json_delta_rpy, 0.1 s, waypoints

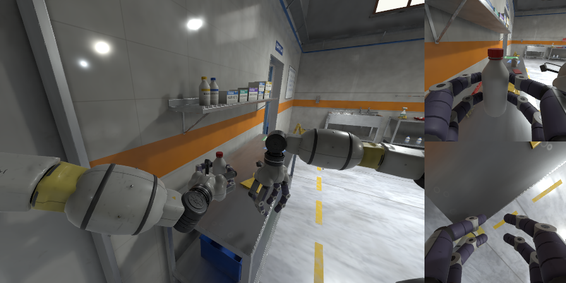R 623 -528 137, 0 0 -100, -5 -100 0, 44, tips 30 -35 235, 29 35 235, -29 35 235, -29 -34 235. L 766 -328 296, 75 -64 -15, -65 -76 0, 59, tips 29 42 234, 29 -43 234, -29 -42 234, -29 43 234. Camera 156 -37 676, 88 -37 -31, -39 -92 0

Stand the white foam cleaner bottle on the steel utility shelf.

{"right": {"position": {"x": -12.3, "y": -16.1, "z": -27.9}, "rotation": {"roll": -0.2, "pitch": 0.0, "yaw": 0.8}, "thumb": {"thumb_x": -0.2, "thumb_y": 0.6, "thumb_z": 0.6}, "index": {"index_x": 0.0, "index_y": -0.1, "index_z": 0.1}, "middle": {"middle_x": 0.0, "middle_y": 0.4, "middle_z": 0.1}, "ring": {"ring_x": 0.0, "ring_y": 1.2, "ring_z": -0.7}}, "left": {"position": {"x": -3.7, "y": 6.0, "z": 96.3}, "rotation": {"roll": -0.3, "pitch": -0.2, "yaw": 1.9}, "grip": 0.23, "thumb": {"thumb_x": 0.0, "thumb_y": -14.2, "thumb_z": -3.7}, "index": {"index_x": 0.0, "index_y": 23.6, "index_z": -6.6}, "middle": {"middle_x": 0.0, "middle_y": 24.7, "middle_z": -7.0}, "ring": {"ring_x": -0.5, "ring_y": -21.9, "ring_z": -5.8}}}
